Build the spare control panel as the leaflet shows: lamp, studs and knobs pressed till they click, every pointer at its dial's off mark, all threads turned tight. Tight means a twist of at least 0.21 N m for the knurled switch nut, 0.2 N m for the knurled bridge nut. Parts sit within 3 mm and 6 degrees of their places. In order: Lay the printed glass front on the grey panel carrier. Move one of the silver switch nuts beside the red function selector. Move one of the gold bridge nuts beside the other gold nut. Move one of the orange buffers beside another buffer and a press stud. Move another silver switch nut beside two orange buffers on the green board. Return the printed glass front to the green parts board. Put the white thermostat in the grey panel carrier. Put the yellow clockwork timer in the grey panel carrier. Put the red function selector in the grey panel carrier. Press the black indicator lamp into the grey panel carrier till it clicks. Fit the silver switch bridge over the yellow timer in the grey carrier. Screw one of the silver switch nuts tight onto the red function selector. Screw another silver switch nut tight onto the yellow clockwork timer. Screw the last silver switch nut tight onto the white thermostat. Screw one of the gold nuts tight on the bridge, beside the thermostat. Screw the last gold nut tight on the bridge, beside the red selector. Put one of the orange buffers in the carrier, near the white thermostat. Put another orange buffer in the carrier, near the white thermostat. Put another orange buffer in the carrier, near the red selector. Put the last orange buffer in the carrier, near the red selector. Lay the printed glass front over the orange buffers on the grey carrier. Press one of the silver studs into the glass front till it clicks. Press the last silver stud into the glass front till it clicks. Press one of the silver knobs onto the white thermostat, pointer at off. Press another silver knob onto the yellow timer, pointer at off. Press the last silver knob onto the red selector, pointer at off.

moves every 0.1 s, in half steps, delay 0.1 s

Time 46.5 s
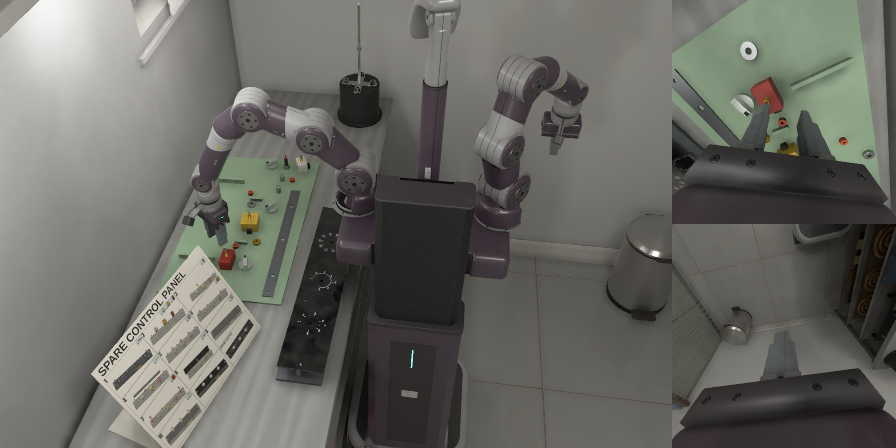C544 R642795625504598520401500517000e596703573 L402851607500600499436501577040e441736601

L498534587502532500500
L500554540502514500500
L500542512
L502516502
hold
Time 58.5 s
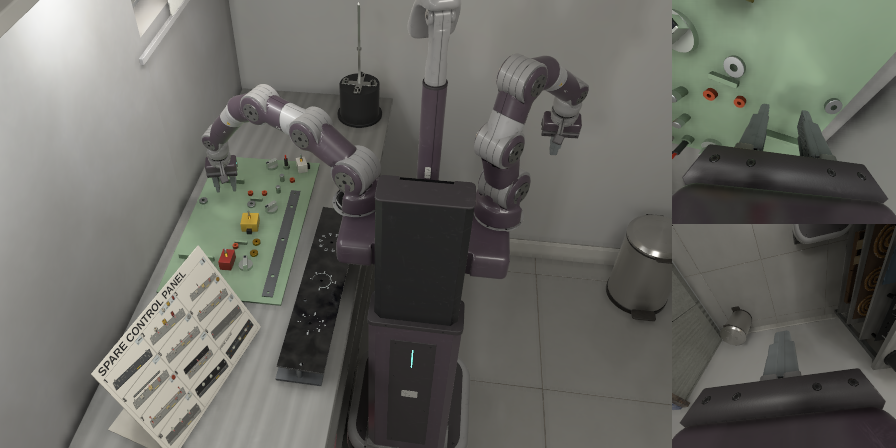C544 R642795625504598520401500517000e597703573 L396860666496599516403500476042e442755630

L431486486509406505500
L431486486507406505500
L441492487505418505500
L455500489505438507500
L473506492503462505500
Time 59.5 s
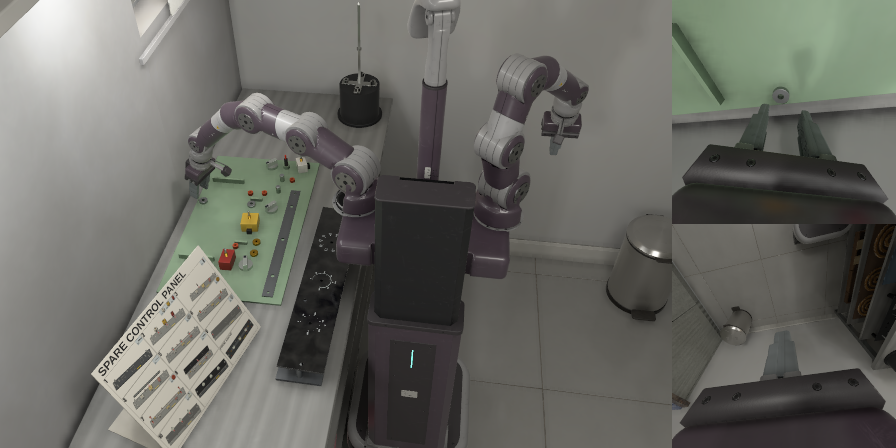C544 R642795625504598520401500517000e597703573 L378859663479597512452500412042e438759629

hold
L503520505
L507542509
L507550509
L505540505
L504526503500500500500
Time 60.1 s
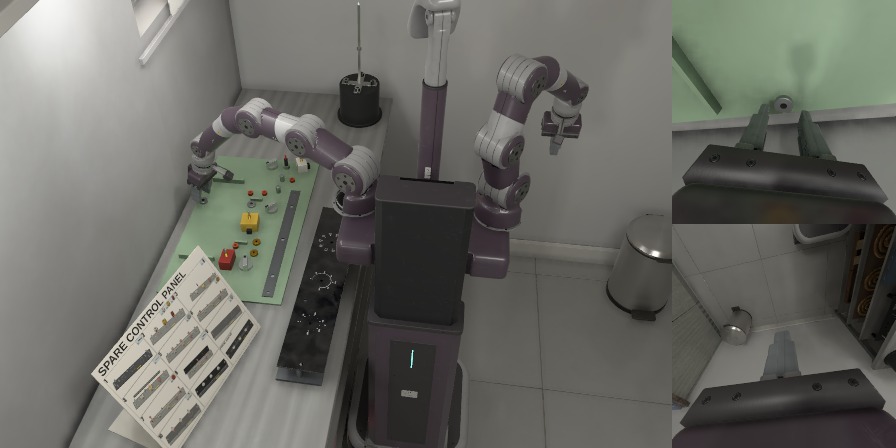C544 R642795625504598520401500517000e597703573 L379867664479597512452500412042e438767631

L502514500
hold
hold
hold
L502498498500500500479
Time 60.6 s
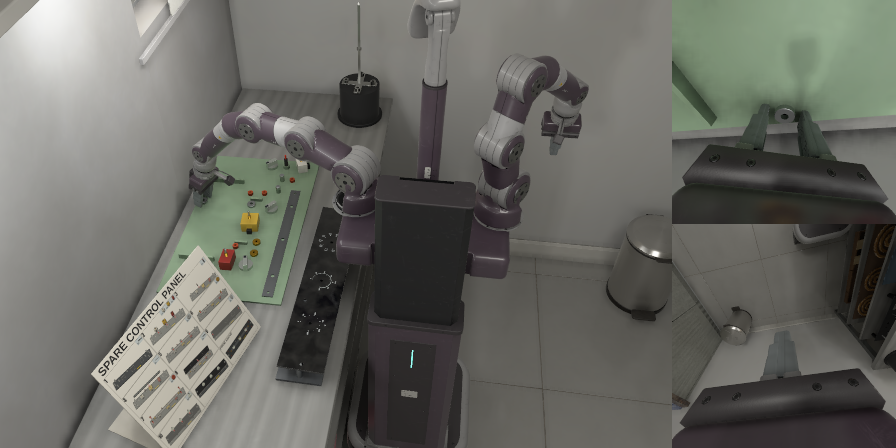C544 R642795625504598520401500517000e597703573 L379870664479597512452500412042e437769631

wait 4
L502498498500500500492
hold
hold
L502486500
L504472501500502500500
L521454507500506500500
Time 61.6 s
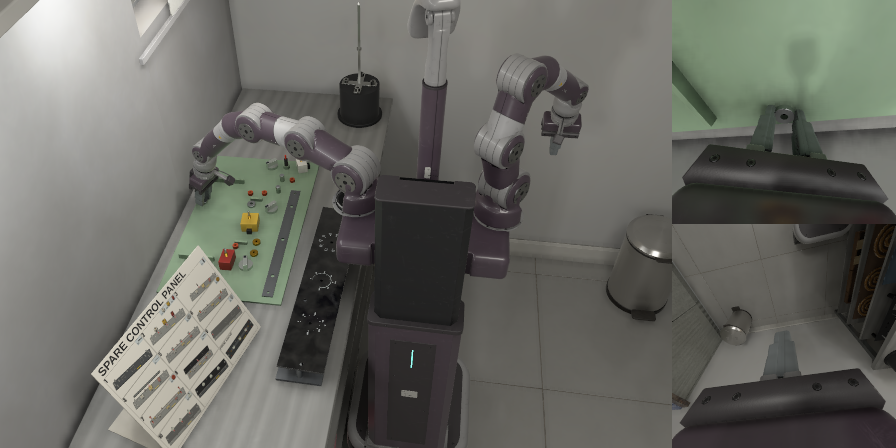C544 R642795625504598520401500517000e597703573 L379869664479597512452500412026e438767631

L548448517500512500500
L580462532500518500500
L605484542500524500500
Re500502500 L617498545498528498500e543454537
L618502547498530498500
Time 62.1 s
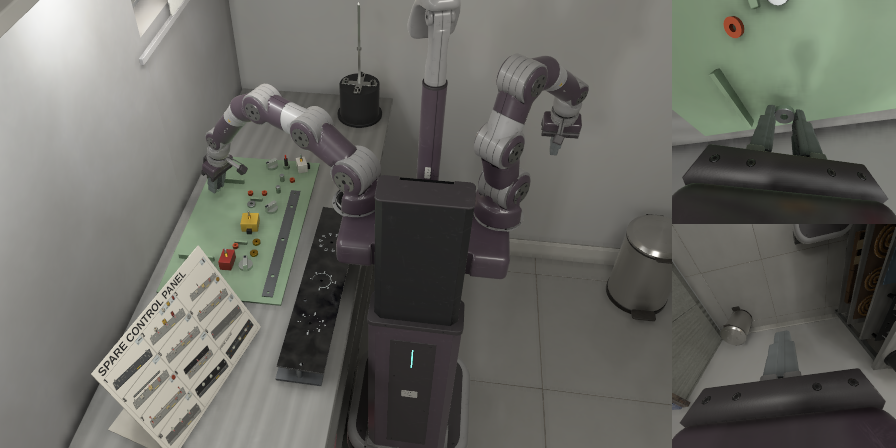C544 R642795625504598520401500517000e597703573 L397861672480597515439500421026e447752636

L615510545500528498500
L605520542500526498500
L569538524500516498500
L529550510
L506536501
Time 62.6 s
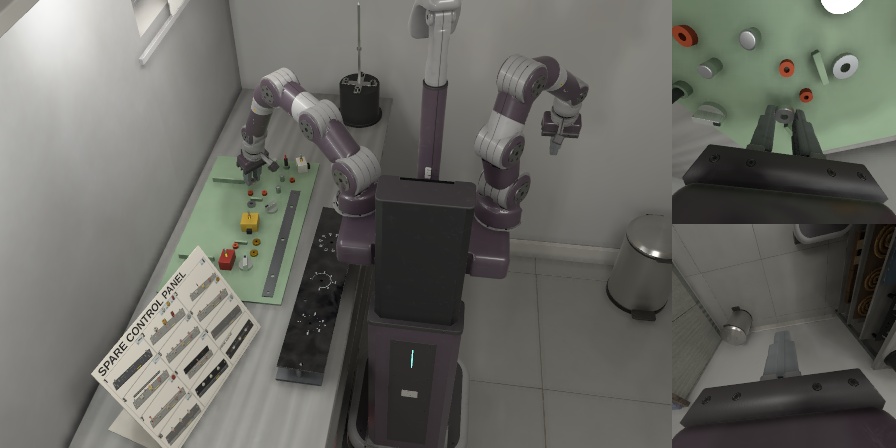C544 R642795625504598520401500517000e596704573 L420867681484597517425500434026e455753644

hold
L502498498
hold
hold
hold
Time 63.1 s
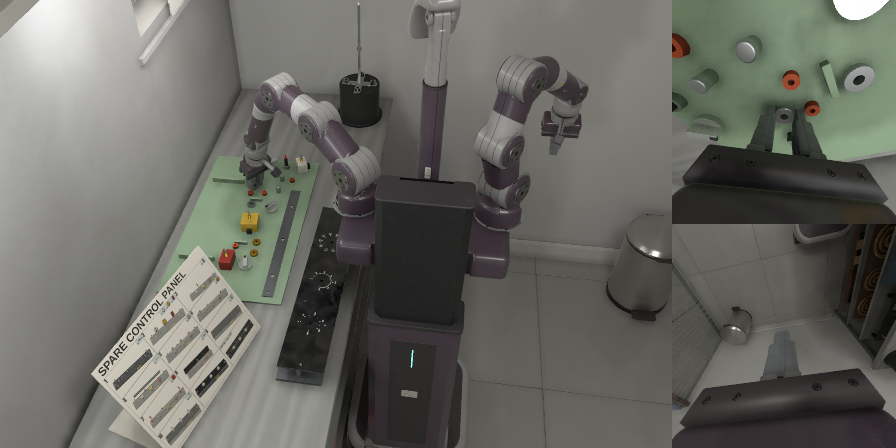C544 R642795625504598520401500517000e596704573 L420870681484597518425500434026e454754645

L500498498500500500514
hold
hold
hold
L502492498
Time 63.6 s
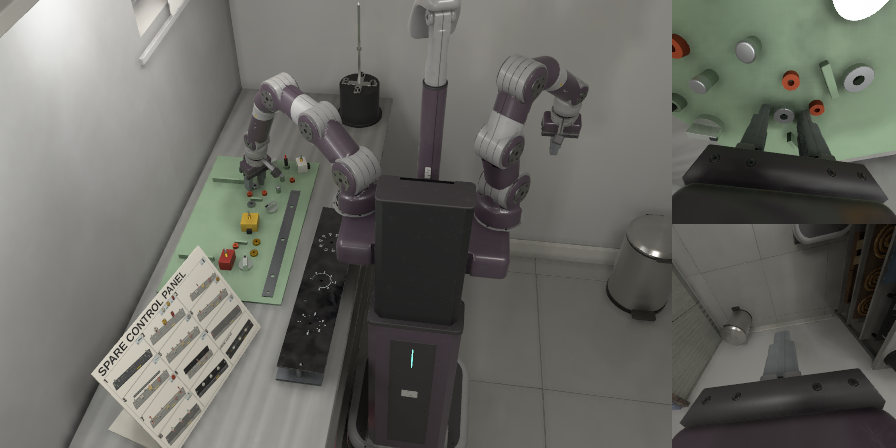C544 R642795625504598520401500517000e596704573 L420870681485597518425500434040e454754645

L502482498
L513462494500506500500
L533436485500514500500
L554416476500522500500
L572408466500530500500
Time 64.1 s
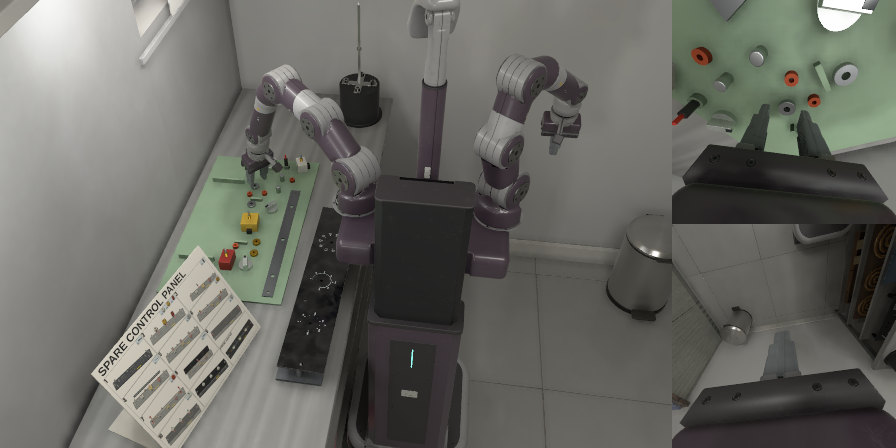C544 R642795625504598520401500517000e596704573 L426858679486597519419500441040e459742641

L580406461498534498500
L581406459498534498500
L581408459498534498500
L583408459498534498500
L583408459496536497500
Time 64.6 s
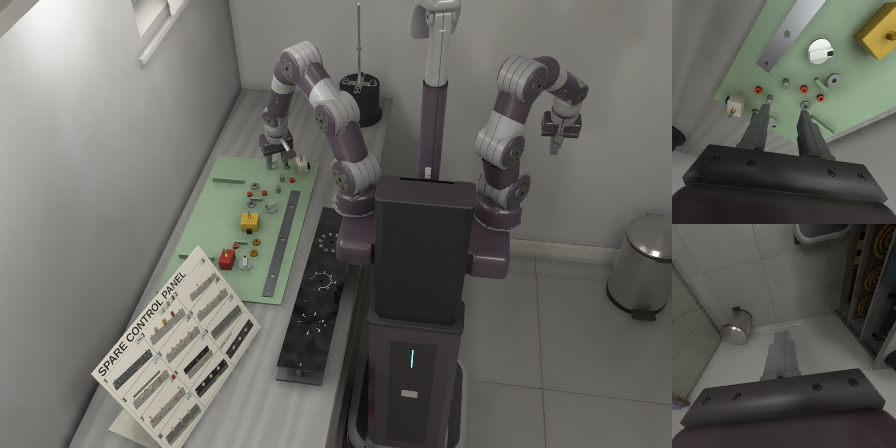C544 R642795625504598520401500517000e596704573 L446834669492597522405500468040e475719627

L582406461496536497500
L581406459496534497500
L581408459498534498500
L581408459498536500500
L581408459496536499500
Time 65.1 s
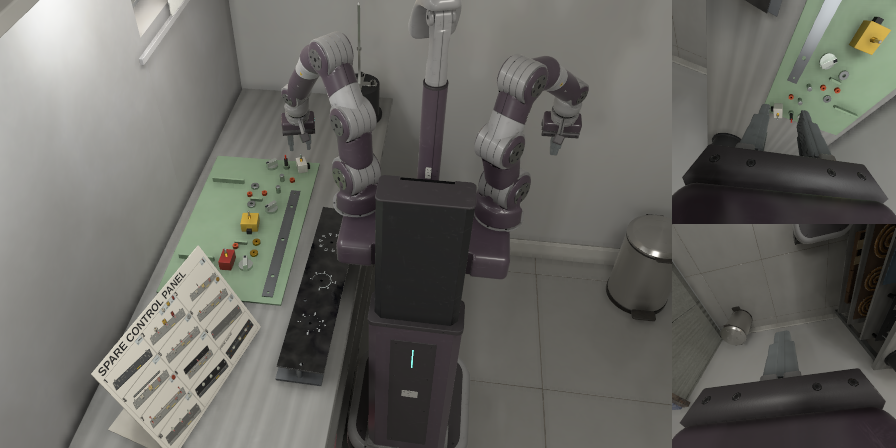C544 R642795625504598520401500517000e596704573 L467810659498597523400499499040e495704605

L572416462496532497500
L557434472496524497500
L537458481498516498500
L517482492498508498500
L504496499
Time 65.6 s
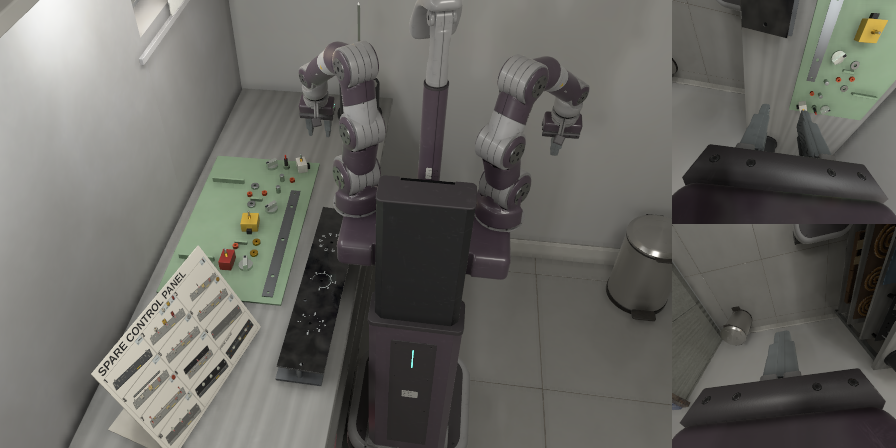C544 R643795625504598520401500517000e596704573 L479796653503598521401499517040e505701589

hold
hold
hold
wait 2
L498500500
hold
